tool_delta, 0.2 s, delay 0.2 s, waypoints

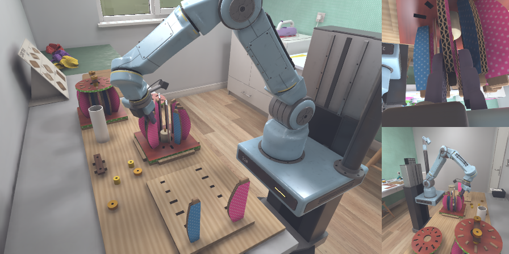R -131 387 672, 22 92 32, -84 0 55, 14. Base. Camera 540, 0 53 85, 100 0 0

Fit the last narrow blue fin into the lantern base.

R496481454500500500500 B500500500
